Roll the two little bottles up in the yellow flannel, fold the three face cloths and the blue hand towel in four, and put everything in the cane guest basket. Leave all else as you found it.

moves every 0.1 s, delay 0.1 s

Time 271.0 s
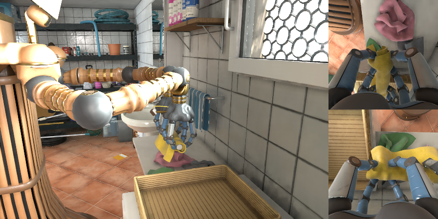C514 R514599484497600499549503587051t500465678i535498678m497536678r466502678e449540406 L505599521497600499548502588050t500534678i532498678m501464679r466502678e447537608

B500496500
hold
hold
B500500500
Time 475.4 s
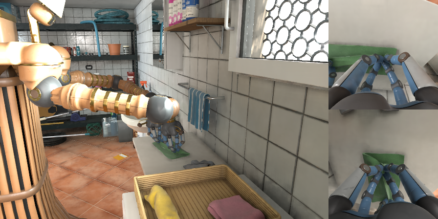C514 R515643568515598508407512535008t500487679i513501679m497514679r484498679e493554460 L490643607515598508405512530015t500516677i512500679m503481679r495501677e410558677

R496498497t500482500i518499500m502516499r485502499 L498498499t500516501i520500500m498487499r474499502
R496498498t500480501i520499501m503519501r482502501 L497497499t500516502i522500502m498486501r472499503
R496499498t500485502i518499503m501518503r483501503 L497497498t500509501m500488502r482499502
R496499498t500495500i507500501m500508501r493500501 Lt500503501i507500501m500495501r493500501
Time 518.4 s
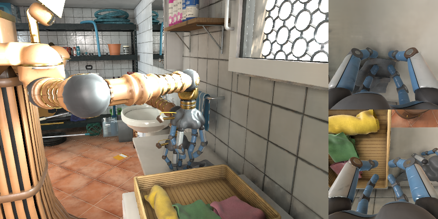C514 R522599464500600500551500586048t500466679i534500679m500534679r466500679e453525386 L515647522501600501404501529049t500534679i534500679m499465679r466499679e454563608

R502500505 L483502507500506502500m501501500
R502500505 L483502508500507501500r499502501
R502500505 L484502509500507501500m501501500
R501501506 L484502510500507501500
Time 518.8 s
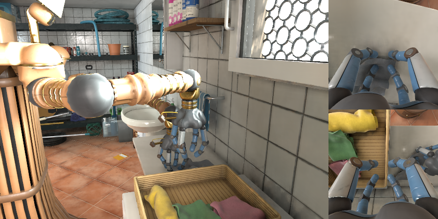C514 R524599466500600500551500586048t500466679i534500679m500534679r466500679e455526387 L508647525501600500407501537048t500534679i534500679m500466679r467500679e452564614

R501501507 L484502512500507501500
R502501508 L484502513500507502500
R503501508 L485502514500507502500e496500513
R502501508 L486502514500507501500r498501501
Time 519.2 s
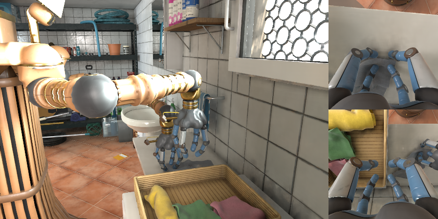C514 R525600469500600500551500586048t500466679i534500679m500534679r466500679e458527390 L502647529501600500412501547048t500534679i534500679m501466679r467500679e450564621

R501500507 L488502514500506501500
R501500507e506498506 L489502512500505501500r497501501
R501500505e505498505 L491502510500504501500m499500500
R500500503 L494502507500503501500
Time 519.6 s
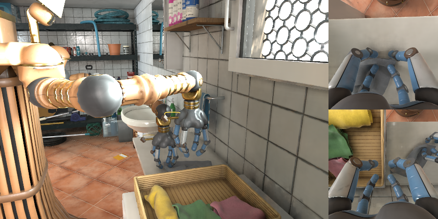C514 R526601471500600500551500586048t500466679i534500679m500534679r466500679e460526391 L498647534501600500416501555048t500534679i534500679m501466679r467500679e448564627

R499500502 L497502505r497500501
Lm499500500
Lr496500501
hold
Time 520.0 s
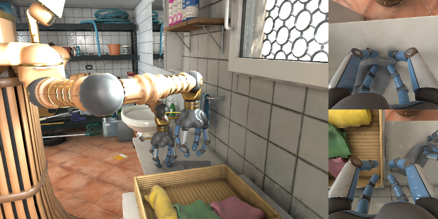C514 R527601472500600500551500586048t500466679i534500679m500534679r466500679e460526392 L497647536501600500417501556048t500534679i534500679m500467679r467500678e448564628

R499499501 L497501501
R499499504 L495501503501501501500
R499499507 L492502506500503501500
R500500511 L488502509500504500500
R500500515 L485502512500505500500
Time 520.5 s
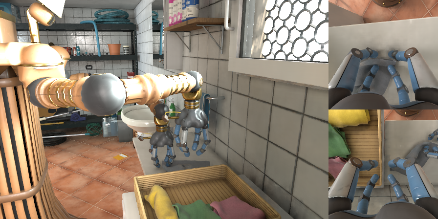C514 R527601474500600500551500586048t500466679i534500679m500534679r466500679e461526392 L495647537501600500419501558048t500534679i534500679m499466679r466499679e447564629

R500501518 L483502515500506501500e494499514
R500501518 L482501516500507501500
R499501519 L482501516500507501500r498502502
R499501519 L483502516500507501500
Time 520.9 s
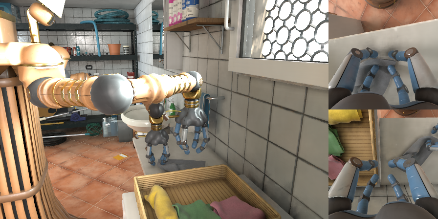C514 R527602482500600500551500586048t500466679i534500679m500534679r466500679e466527398 L488647544501600500426501567048t500534679i534500679m499466679r465499679e443563638

R499502520e513501515 L485502517501508501500m501500500
R498502520 L486502518501507501500r498502501
R498502520 L487502519500506502500
R498502520500501499500 L488502519500506502500e491499515
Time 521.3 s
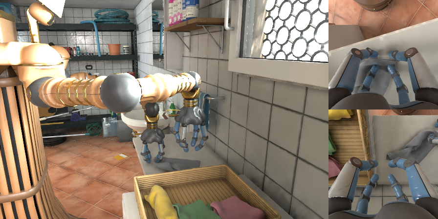C514 R527604491500600500551500586048t500466679i534500679m500534679r466500679e471528403 L482647551501600500433501574048t500534679i534500679m500466679r466500679e439563645

R498503520500502500500 L489502519500505501500e491497515
R498503520500502500500 L490502519500505501500
R497503521500502500500 L490502520500505501500
R497503521500502499500 L489501519501505501500
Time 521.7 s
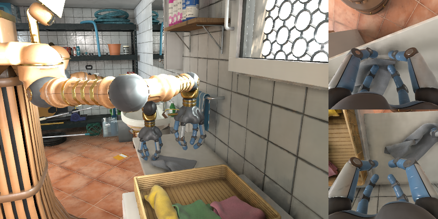C514 R527605500500600500554501584048t500466679i534500679m500534679r466500679e475529409 L479647558501600500439501579048t500534679i534500679m500466679r467500679e435562652

R497504521501502499500e510502515 L490502519501504501500
R496504520501502500500 L490502519500504501500m500499501
R496504521500502500500 L490501520500505501500
R496505521500502500500 L491502520500505501500r497501501
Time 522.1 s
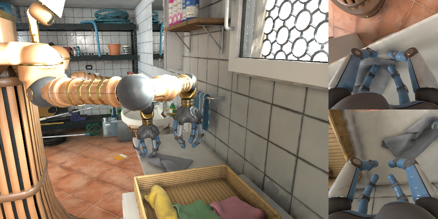C514 R526608509500600500557500582048t500466679i534500679m500534679r466500679e479529415 L475647566501600500445500583048t500534679i534500679m500466679r466500679e430561659

R496505521500502500500 L491502520500505501500e489495514
R496504521500503500500 L491502519501505501500
R496503519 L492502518501504501500m500501500
R497503516500501499500e507500514 L494502515500503501500
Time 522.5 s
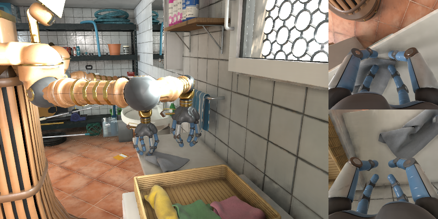C514 R525610517500600500559500581048t500466679i534500679m500534679r466500679e482531421 L472647573500600500450500587049t500534679i534500679m500466679r466500679e426559664

R497503511500501499500 L495502512500502500500r498501500
R497501508500501500500 L496502508501502500500
R498500504 L497502505501501501500
hold
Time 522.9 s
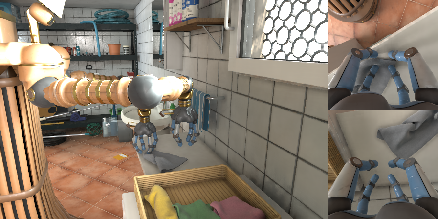C514 R524611521500600500560500580048t500466679i534500679m500534679r466500679e485531425 L471647577501600500453500588048t500534679i534500679m500466679r465500679e422558668

hold
Lr499500501
R499500501 Lm499500500
R499502504500497500500 L498500501
R498504508500494500500 L498499501r500500501
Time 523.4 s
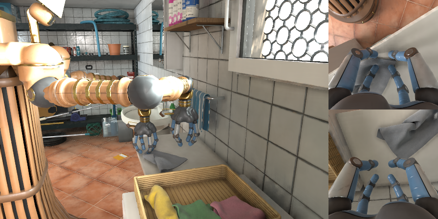C514 R524611521500600500560500580048t500466679i534500679m500534679r466500679e485532425 L471647577500600500453500588048t500534679i534500679m500466679r465500679e422558668

R497507512500491500500 L499497501
R497510515500489499500 L499495501
R497512518500487499500 L499494500m501500500
R497514519500485500500 L499494500r501500499
